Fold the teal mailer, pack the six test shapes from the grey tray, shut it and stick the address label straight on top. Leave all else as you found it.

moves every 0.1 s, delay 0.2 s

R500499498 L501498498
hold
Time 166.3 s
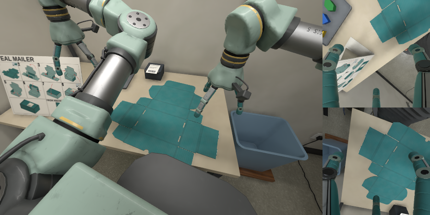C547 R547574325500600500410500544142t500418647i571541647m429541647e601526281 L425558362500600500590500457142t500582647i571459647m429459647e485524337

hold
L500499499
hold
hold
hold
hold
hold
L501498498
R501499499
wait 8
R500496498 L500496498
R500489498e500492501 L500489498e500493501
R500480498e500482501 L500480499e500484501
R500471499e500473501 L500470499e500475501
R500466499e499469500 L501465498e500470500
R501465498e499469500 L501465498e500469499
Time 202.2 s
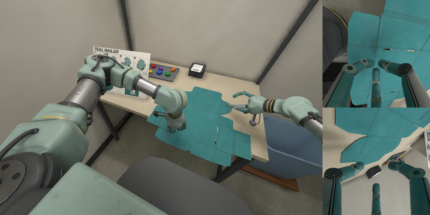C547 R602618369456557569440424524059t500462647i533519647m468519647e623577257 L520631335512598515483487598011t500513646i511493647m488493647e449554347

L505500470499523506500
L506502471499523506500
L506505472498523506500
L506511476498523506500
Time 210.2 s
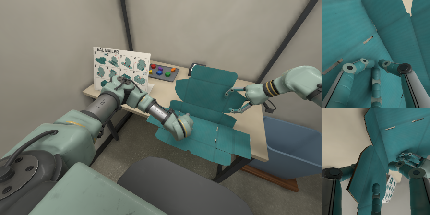C547 R587603353460584537412476459059t500463647i533519647m468519647e625558262 L537641356531568566529427562010t500514647i512494646m489494646e461574345

R487496454504481488500
R488500453504479490500 Lm488475505
R489503453504479491500t500501500e514499475 Li506475504
R489507453503478492500e513502475
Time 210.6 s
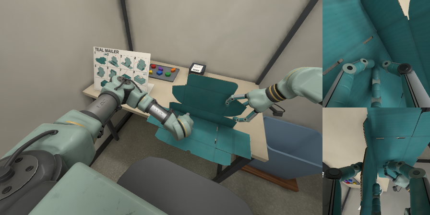C547 R583602338466588533420491441059t500463646i533519647m468519647e630556254 L538641356531568566529427562011t500514647i511494646m489494646e461574345

R489511454503478493500e511505477
R490512463502481495500e508507482 Li506475504m487475505
R494508477
hold
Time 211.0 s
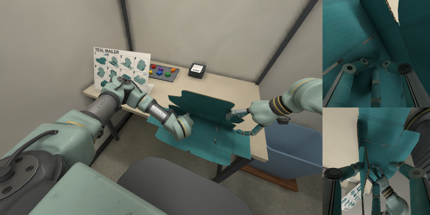C547 R580605323466590528436500423059t500462647i533519647m468519647e634557246 L538641356531568566529427562011t500514647i511493646m489493646e461574345

R499500498
R501496510499504501500 Li507475504
R505490525498511503500 Lm486475505
R509486538497517505500
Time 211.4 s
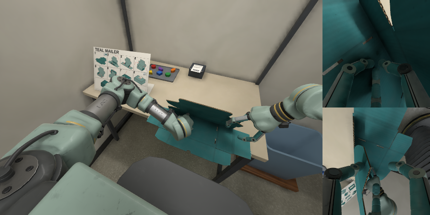C547 R579606321465590527439500421059t500462647i533519647m468519647e635558245 L538641356531568566529427562011t500514647i511493646m489493646e461574345

R510487545497520506500
R511491548496520507500t500500499
R511496548496520507500 Li508475504
R512500548496520509500 Lm485475505
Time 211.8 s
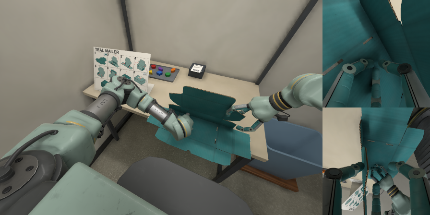C547 R583602334466589530425493434059t500463646i533519647m468519647e631556253 L538641356531568566529427562011t500514647i511493646m489493646e461574345

R512503548496519510500t500500501
R512507546497518513500t500500501
R512510544498516514500t500499501i499500500m501500500 Lm485475506
R516510531499513513500t500502499i496498499m504498499
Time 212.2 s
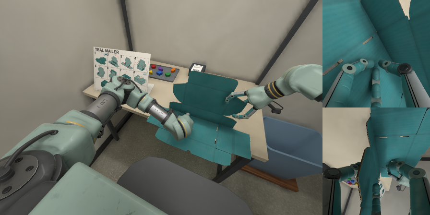C547 R587602350463586534414481452059t500462647i533519647m468519647e625557262 L538641356531568566529427562011t500514647i511493646m489493646e461574345

R523506513t500506499i491495498m508495498 Li509475505
R529502496t500510497i487493496m512493496
R532498487t500508498i491495497m509495497 Lt500501500i510474505m484475506
R524499475502499498500t500497501i506503502m494503502e518499476 L497510495t500509500i519470503m475471504
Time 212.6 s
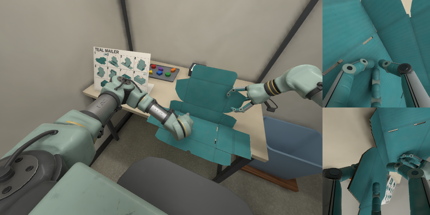C547 R593605357457582537412471462044t500467645i525514645m475514645e623561264 L538641356531568566529427562011t500514647i511493646m488493646e461574344

R508501460505497496500t500493502e527501458 L498501497t500516500i527465501m467466502
R495503455506495495500t500493502 L498496498i530465500m464466501
R492502465505496496500t500498501 Li530468499m467468499
R494500482i501501500m499501500 L497504497i524473499m473474498
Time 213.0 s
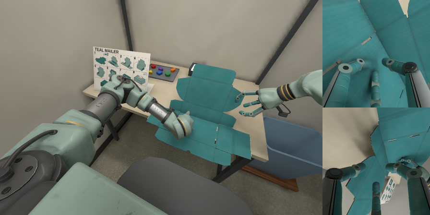C547 R598605346459582540412476459053t500464646i530517647m470517646e630561253 L537639356531569566529427562041t500528647i520481646m476483647e460572345

Rt500501500 Li518479499m481480498
Li514483500m487484499
Li512486501m491487500
Li511488502m493489501
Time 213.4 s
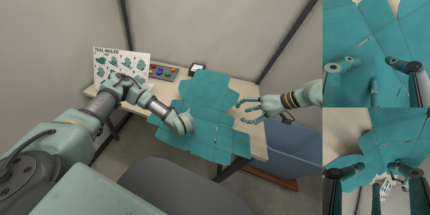C547 R597605342459582541412478457055t500464647i531517647m469518647e632561249 L538637357531569565529428563062t500530647i530472645m463474646e460571345

Li510490502m496491501
Li509491503m498493502
R498499501 Li508492503m500495502
Li506493503m501496502
Li505494504m503497502
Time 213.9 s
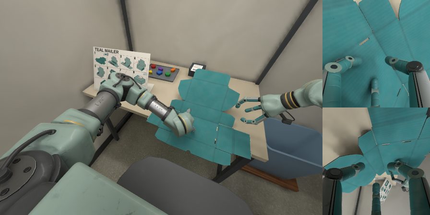C547 R597605342459582541413478457055t500464647i531518647m469518647e632561249 L538638356531570565529428563059t500530647i531475646m464476647e460571345

Li505496503m505498501
Li504497503m507498501
Li504498502m508498500
R498499498 L497507502499500501500i502498502m509499500
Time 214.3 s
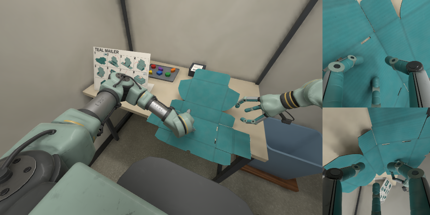C547 R597605342459582541413478457055t500464647i531518647m469518647e632561249 L537638356531570564530429564056t500530647i531479648m465480649e460571346

R493501480503498498500 L498506503495500503500i502498502m508498499
R486503458507495495500 L499504504489500505500i501497501m507498498
R477507442510493493500 L500503504485500507500i501496501m506497499
R468510437511492492500 L501501504482500508500i501495501
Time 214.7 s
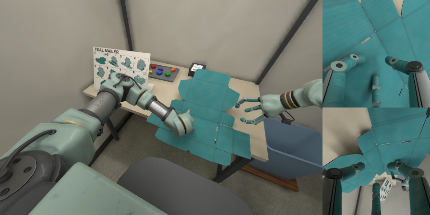C547 R596606339460582541413480456055t500464647i531518647m469518647e634562244 L537639356529572562531431565047t500530647i529484648m473484648e460569345

R457516445511492491500 L502501503481500508500i501495501m502498500
R448522454511492491500 L502501504481500508500i500495501
R441526462510492491500 L502500504481500508500i499495500m500498500
R439527465510492491500 L502500503481500508500m499499500
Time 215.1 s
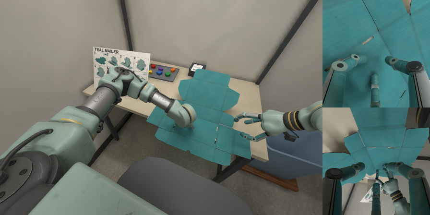C547 R585610321464580548415494447055t500464647i531518647m469518647e638566230 L537640357522585548536447577045t500530647i529485648m477483647e462563347

R439528469510492491500 L503499503480499508500m498500500
R439530472511492491500 L504499502480499508500i499496500m498500500
R440534481511492490500 L504498502481499507500m497501500
R441539492511493490500 L504497503482500507500i499498500m498502500
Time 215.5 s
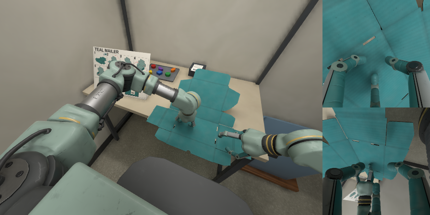C547 R566619310468578554421509440055t500464647i531518647m469518647e635576231 L538640358513595529540468586045t500530647i527484648m476483647e466559346

R448544501508495493500 L503497504482500507500i499502499
R456548506505497496500 L503497504482500507500i500504499
R471545506 L502498502486500505500m500501500
R484539504501499499500
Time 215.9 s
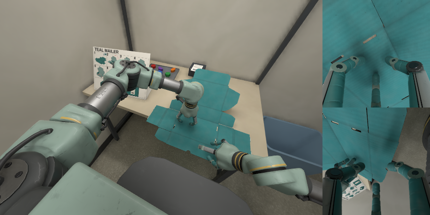C547 R548632308471575560427523436055t500464647i531518647m469518647e625593240 L539640359504599509542490590046t500530647i526482647m474484647e471559345

R492525508 L500504498
R494513514 L499511498
R492504521 L499517499
R492498523 L499519500
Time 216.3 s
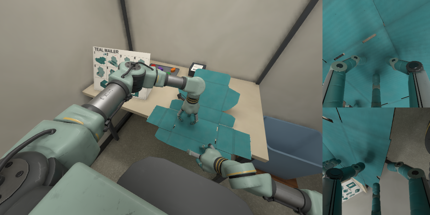C547 R543644310472574560428525435055t500464647i531518647m469518647e620601241 L540641359500600500542500591045t500530647i527484647m474485647e474561344

R494483519496501502500 L499518499i499501500
R499465515493502504500 L499518499500500501500t500501500i499502501
R504455515491503504500 Li501501501m499501501
R507455519491503502500 L498518499t500497499i497503499m504503499
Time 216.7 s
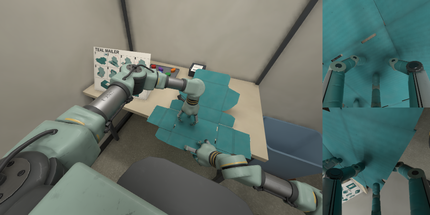C547 R541643318471575559427523435055t500464647i531518647m469518647e619598249 L541642360501600501542499591045t500529646i527483646m474484646e475562345

R510460525494502500500 Lt500493498i492506498m508506498
R513465531498501498500i494496499 Lt500490497i488509496m512509496
R516474535502501496500i492494498 Lt500488496i484511495m515511494
R518483538505501494500i491491498 Lt500491498i490507497m510507497
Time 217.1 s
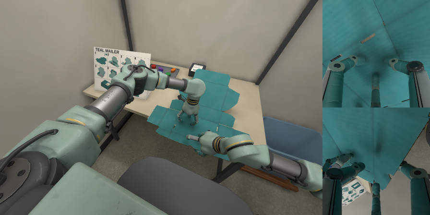C547 R543630323471579554425516436060t500464647i537523648m469518647e621585258 L541643361501600501542499591040t500527645i525484644m477485644e476562345

R519494537508503490500i491489498 Lt500497501i498501501m502501501
R519504534510504488500i492489498 Lt500510506i512493506m486492507
R515508525509503488500i493489498 Lt500512506
R511508518507502490500i494489498 Lt500513506i514492505m485491505
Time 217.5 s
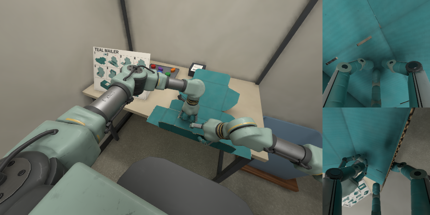C547 R548625334477579557425524438057t500464647i531523647m469518647e619582261 L541643361502600503542497591019t500522642i513492641m488493641e474562344

R507509512i497490499 Lt500512505i514491505m485491505
R506510511503501496500i500492499 Lt500512505i514491505m485491505
R505509508i502494500 Lt500513505i514491505m485491505
R503505505501500499500i504495501 Li515490505m485490505
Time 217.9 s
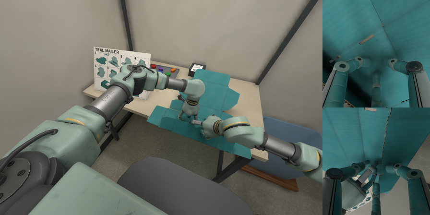C547 R552627340486576563427535442051t500464647i525515645m469518647e617584263 L541643361502600502542497591032t500526645i520489644m480489644e475562345

R500497499499500502500i505496502 Lt500514505i515490505m485490505
R496489491496499506500i507496502 Lt500514504m485490504
R490486481493498510500i508497502 Lt500515504i515490505m485490504
R484487472492496511500i508499502 Lt500516504m485490504
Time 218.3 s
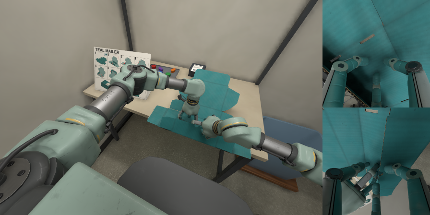C547 R553628341486576563426534442050t500464647i525515645m469518647e618584263 L541642361501600502542498591038t500527646i523487645m477487645e475562345

R481496465492496510500i507502502 Lt500517504i516490505
R481504463493497508500i506502501 Lm485491505
R485507472 Lt500517503i517489504m485491504
R492505484i499503500 Lt500517503i517489504m485491504
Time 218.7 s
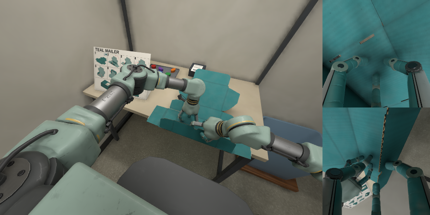C547 R547625332475579556425521437055t500464647i533514647m469518647e621582260 L541642361501600501542498591040t500528646i524486645m475485646e475562345

R496502494499500501500i496504500
Ri496503499 Li517489505
hold
Lt500511502m484492504
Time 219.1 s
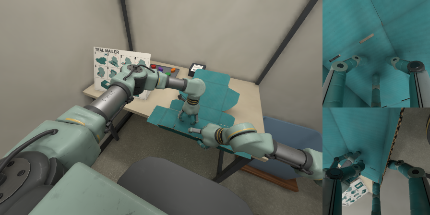C547 R544626326472580553425516436056t500464647i533517647m469518647e621583259 L541642361501600501542498591044t500532647i525486646m475484646e475562345

Li517488504
Lt500508502
R501500502 Lt500507502i518488504
Lt500506502m484493504
Lt500505502
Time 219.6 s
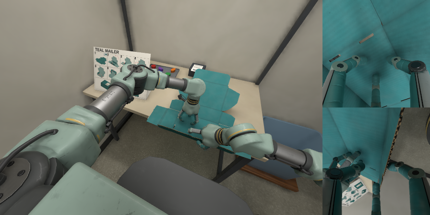C547 R544626326472580553425516436055t500464647i531517646m469518647e621583259 L541642361501600501542499591046t500534647i525485646m474484646e475562345

Lt500504502
Lt500503502m484494505
Lt500503501
Lt500502501i518489504m484495504
R505505499499500500500 Lt500501500
R519516497497501500500 Li517490504m483495504
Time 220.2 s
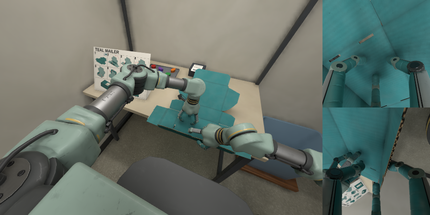C547 R545627326472580553425516436055t500464647i531517646m469518647e621583259 L541642361501600501542499591047t500533648i527484646m475484647e475562345

R531522494494502499500 Lt500500501m483496504
R536521492488505499500 Lt500499500
R536513490484506498500
R534505489480508498500 Lt500498500m483497504
